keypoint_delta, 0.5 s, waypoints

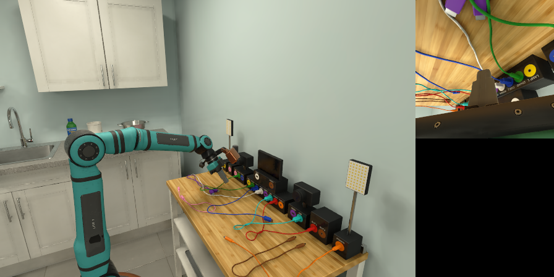R 80 539 1091, 53 82 -21, 36 0 93, 0. Camera 1482, -1 27 96, 100 3 0

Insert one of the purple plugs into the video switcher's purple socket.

R500498499490500474511500528
